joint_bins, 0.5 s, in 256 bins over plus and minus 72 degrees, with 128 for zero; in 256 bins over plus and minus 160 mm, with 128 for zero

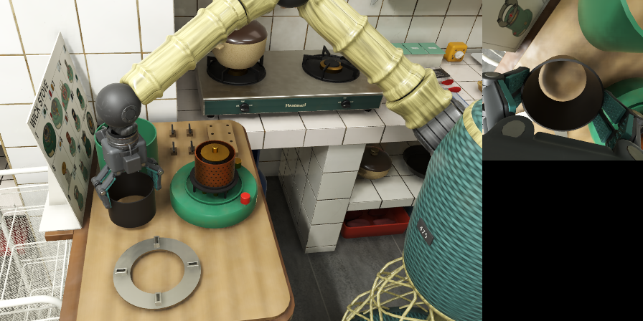R joints 131 25 37 86 -47 -67 100, 842 -184 86, 0 0 -100, -91 -41 0, 107. Torso joints 500. Camera 756 587 800, -16 -76 -63, -98 16 6

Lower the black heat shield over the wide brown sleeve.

141 131 131 130 132 115 128 222 128
